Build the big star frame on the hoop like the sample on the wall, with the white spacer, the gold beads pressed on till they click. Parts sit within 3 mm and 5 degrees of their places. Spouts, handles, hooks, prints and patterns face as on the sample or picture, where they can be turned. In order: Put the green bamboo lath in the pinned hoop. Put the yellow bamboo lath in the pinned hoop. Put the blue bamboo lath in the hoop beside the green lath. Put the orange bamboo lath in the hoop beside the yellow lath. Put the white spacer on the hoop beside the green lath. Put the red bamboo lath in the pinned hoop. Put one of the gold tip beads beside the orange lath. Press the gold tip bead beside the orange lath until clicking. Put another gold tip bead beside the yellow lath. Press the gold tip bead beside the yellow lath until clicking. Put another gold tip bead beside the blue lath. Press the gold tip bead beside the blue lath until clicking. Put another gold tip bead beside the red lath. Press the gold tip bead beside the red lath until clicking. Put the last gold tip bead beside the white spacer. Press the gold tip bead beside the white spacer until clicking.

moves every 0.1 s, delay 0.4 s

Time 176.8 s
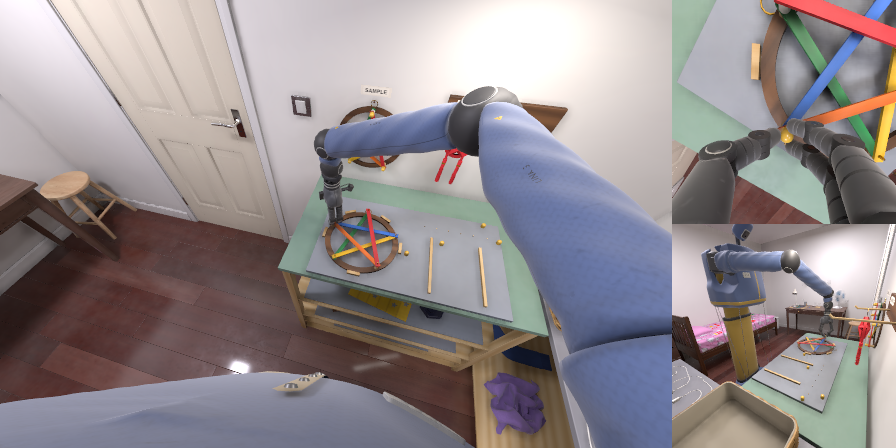C552 R495704421500600500529500404005t500485676i515513678m485513678e566564359

Rt500498500i500502500m500502500
Rt500497500i500503500m500503500
Rt500496500i500504500m500504500
Rt500496500i500504500m500504500
Rt500498500i500504500m500504500
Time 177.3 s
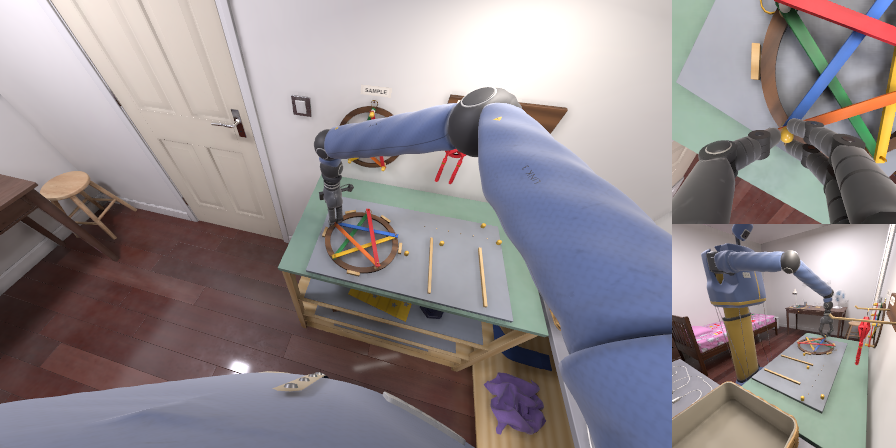C552 R495704421500600500529500404006t500485676i515513678m485513678e566564359

hold
R499496499501500500500
R499490498502500501500
R501488495506500502500e516489500
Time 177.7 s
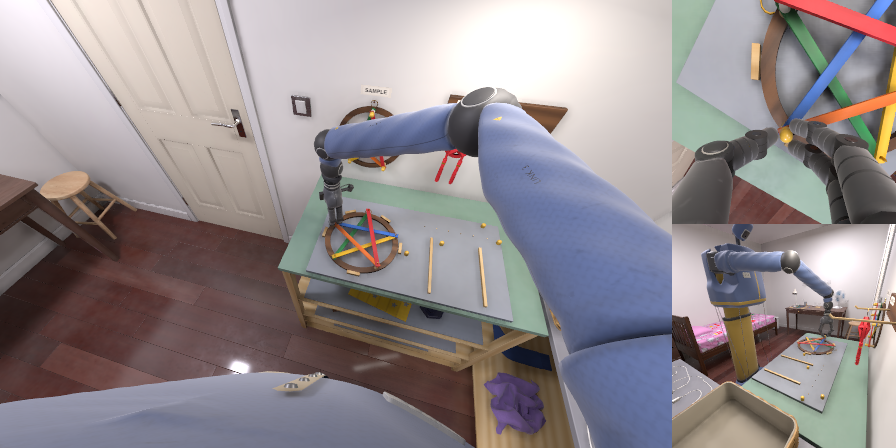C552 R495704421500600500529500404014t500480677i515517678m485517678e566564359

R503490490511500503500e531489497
R505494486515500504500
R505497484516500505500
R503501487512500504500
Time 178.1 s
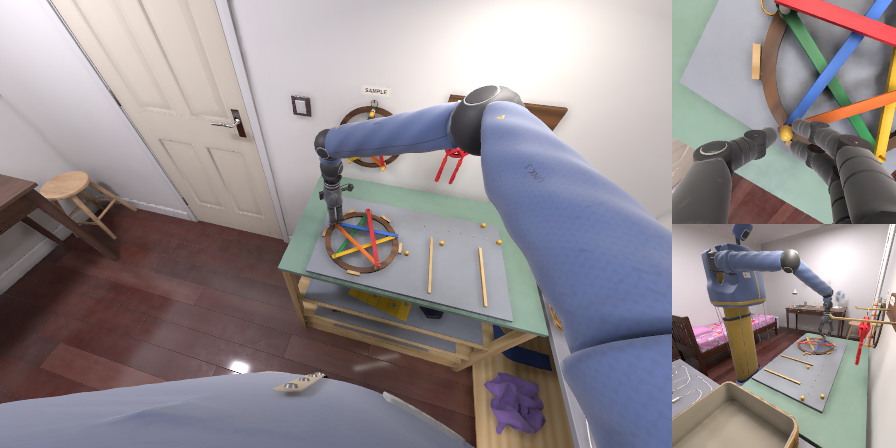C552 R495702420500600501529501404017t500480677i515519678m485519678e568562358

R501509493506500503500
R498514498
R498514500
R500516498
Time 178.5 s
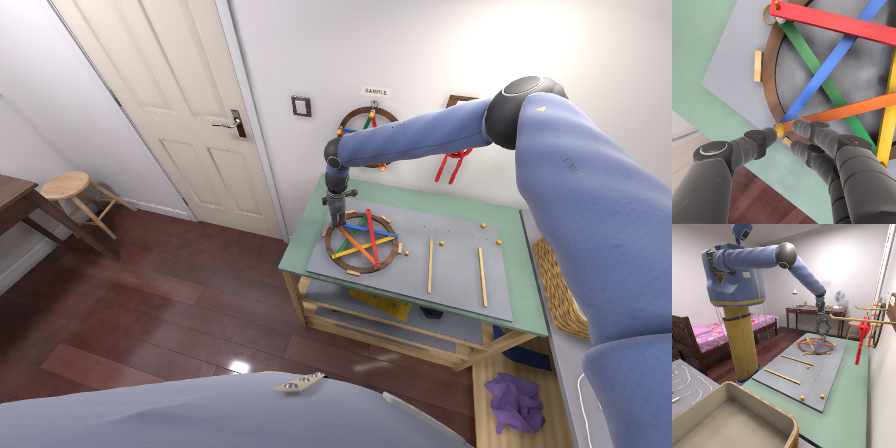C552 R496700416495598521528522407017t500480677i515520678m485519678e584559357

R501519497t500500501
R501520497
R501520497
Rt500501503
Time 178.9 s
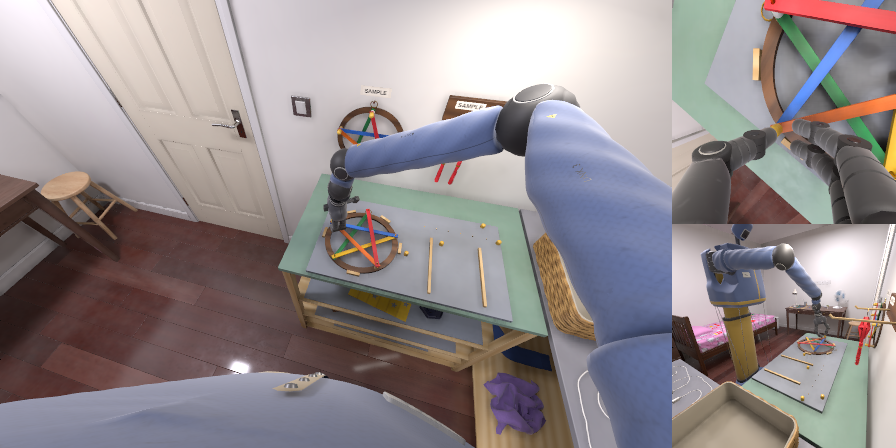C552 R496703416492596527527529408017t500479676i515520678m485519678e587562356

R501519498496499498500
hold
Rt500500504
hold
